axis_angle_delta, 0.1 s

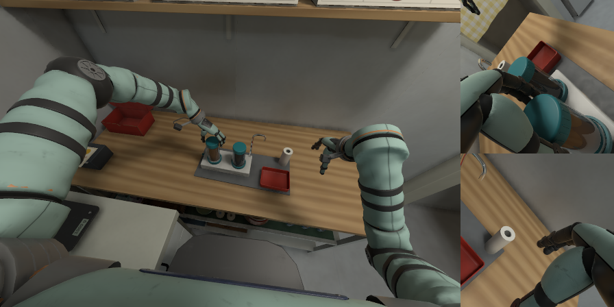R 414 -250 254, 0 0 -100, 100 0 0, 81, tips 13 -10 103, 18 89 104, 3 90 105. L 523 132 171, 1 0 -100, 15 99 0, 68, tips 13 2 105, 18 -80 105, 3 -79 105. Base. Head 6 50. Camera 89 8 667, 61 7 -79, 10 -99 0

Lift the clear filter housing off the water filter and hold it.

right position: 0.0 0.0 0.0; rotation: 0.99 0.10 0.00 0.1
left position: 0.1 0.2 -0.1; rotation: 0.00 0.00 -1.00 26.0; gripper: 6.9; thumb: 0.0 0.0 0.0; index: 0.0 0.0 0.0; middle: 0.0 0.1 0.0
base: 0.0 0.0 0.0
